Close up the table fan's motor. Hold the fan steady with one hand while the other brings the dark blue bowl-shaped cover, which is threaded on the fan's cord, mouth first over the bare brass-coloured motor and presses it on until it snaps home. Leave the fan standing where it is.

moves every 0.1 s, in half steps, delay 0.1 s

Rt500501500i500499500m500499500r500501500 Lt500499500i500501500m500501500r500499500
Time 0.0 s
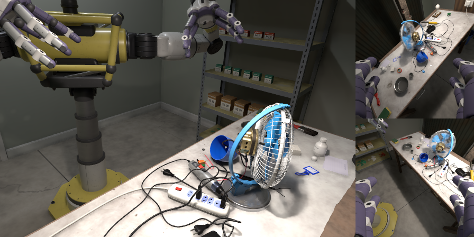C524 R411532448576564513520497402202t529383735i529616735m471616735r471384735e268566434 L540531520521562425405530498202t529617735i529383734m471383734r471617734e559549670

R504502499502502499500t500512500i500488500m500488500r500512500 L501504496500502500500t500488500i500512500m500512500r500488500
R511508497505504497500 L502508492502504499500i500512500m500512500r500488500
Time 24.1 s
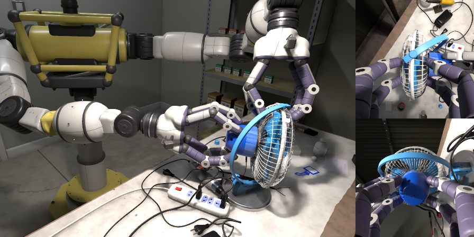C524 R547589414598503479497600500063t531456734i529544734m471544733r471455734e353600464 L576566415499594465402505518061t530539732i529453733m471453733r471541733e580540549

R498500499500500500500t500498500i500502500m500502500r500498500 L500502500500500500500t500502500i500498500m500498500r500502500
R500500500t500496500i500504500m500504500r500496500 L500500500t500504500i500496500m500496500r500503500
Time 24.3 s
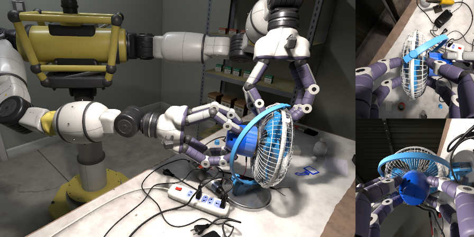C524 R547589414598503479497600500065t531455734i529545734m471545733r471454734e352600464 L576566415499594465402505518063t530541733i529452734m471453734r471542733e580540549

Rt500490500i500510500m500510500r500490500 Lt500512500i500490500m500490500r500511500
Rt499486500i500515500m500515501r500485500 L500500500t500518501i500485500m500485500r500518501
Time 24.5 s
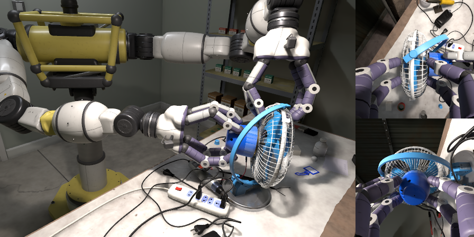C524 R547589414598504479496600500069t531453734i529547734m471547733r471452734e352600464 L576566415499594465402506518067t530542733i529450734m471450734r471544733e580540549

R496500501t499490500i500513500m500511501r500490500 L499494502i500491500m500491500r500514501
R487500503t499496500i500509500r500496500 L498486506t499507501i500497501m500497501r500507501
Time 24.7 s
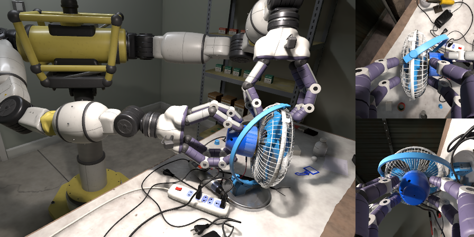C524 R547589414598503479497600500085t531444734i529555734m471555734r471444734e352600464 L576566415499594465402505518085t530553733i529442734m471443734r471553733e580540549

R472500505m500501500 L499472510
R461500508 L500462515
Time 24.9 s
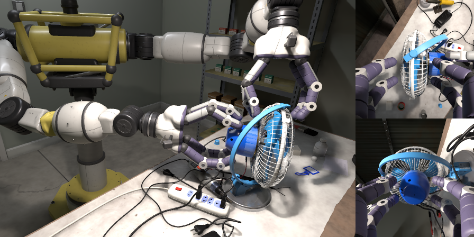C524 R546589414598504479496600500095t530440734i529561734m471560734r471440734e351602464 L576565415499594465402505518096t530560734i529439734m471439734r471560734e580539550

R448498511 L501448519i500501500
R441492514 L501438521
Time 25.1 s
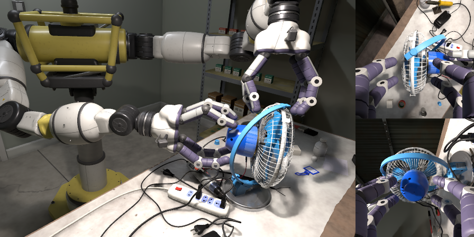C524 R542589415598504479496600500097t530440734i529563734m471560734r471440734e348607465 L576561417499594465402505518096t529560734i529439735m471439735r471560734e580538550

R432488515i500499500 L500432525
R427482518i500497500e436540494 L499426527
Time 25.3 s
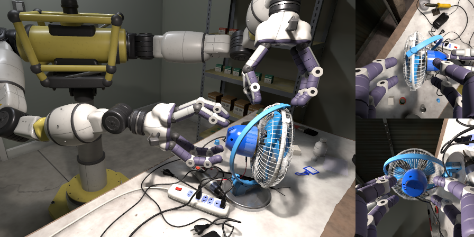C524 R535588416598504478496600500097t530440734i529563734m471560734r471440734e343613466 L576554419499594465402505518095t529560734i529440735m471440735r471560734e580536550

R429480519e437532490 L502430525
R438482517e445524490 L501440521
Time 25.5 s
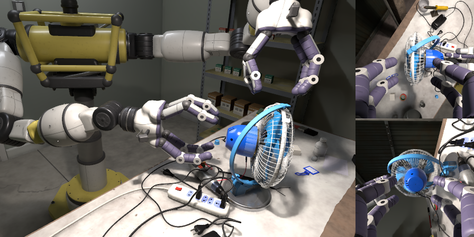C524 R527587418597504478496600500097t530440734i529562734m471560734r471440734e336619466 L576546422499594465402505518095t529560734i529440735m471440735r471560734e580534550

R453486513e457514491 L502460515
R473490509 L501476511
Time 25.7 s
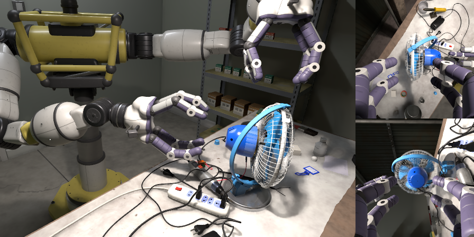C524 R518584420597504478496600500095t530440734i529561734m471560734r471440734e328624466 L576538425498593464402505518095t529560734i529440735m471440735r471560734e579530549

R490494506 L501490504
R498500501
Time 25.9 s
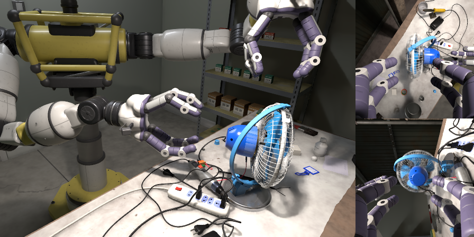C524 R516583421597503478497600500095t530440734i529561734m471560734r471440734e327624465 L576536426499594465402505518095t529560734i529440735m471440735r471560734e579530549

hold
hold
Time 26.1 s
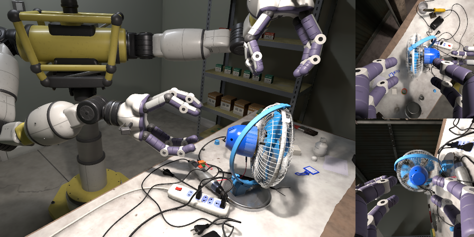C524 R516583421598503478496600500095t530440734i529561734m471560734r471440734e327624465 L576536426499594465402505518095t529560734i529440735m471440735r471560734e579529549

hold
L500500500
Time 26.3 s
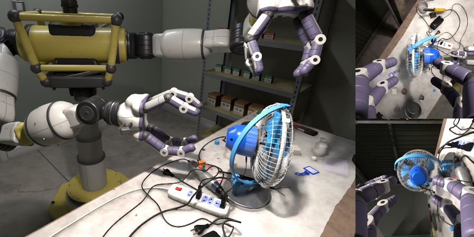C524 R515583421598503479497600500095t530440734i529561734m471560734r471440734e327623465 L576536426499594465402505518095t529560734i529440735m471440735r471560734e579529549

hold
hold
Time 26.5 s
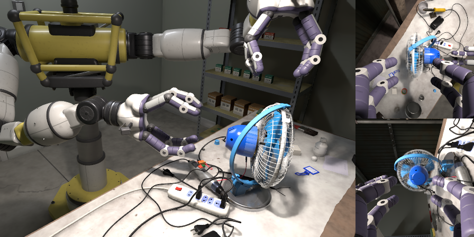C524 R516583421598503479497600500095t530440734i529561734m471560734r471440734e327623465 L576536426499594465402505518095t529560734i529440735m471440735r471560734e579529549

hold
hold
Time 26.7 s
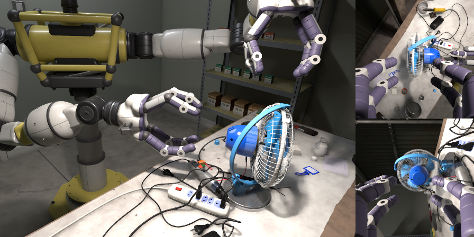C524 R516583421598503479497600500095t530440734i529561734m471560734r471440734e327623465 L576536426499594465402505518095t529560734i529440735m471440735r471560734e579529548

hold
hold
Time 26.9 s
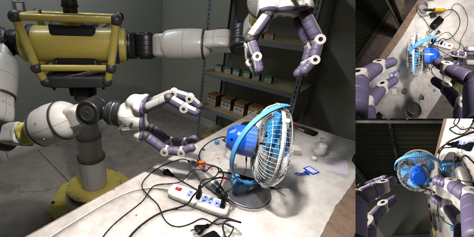C524 R516583421598503479497600500095t530440734i529561734m471560734r471440734e327623465 L576536426499594465402505518095t529560734i529440735m471440735r471560734e579529548

done
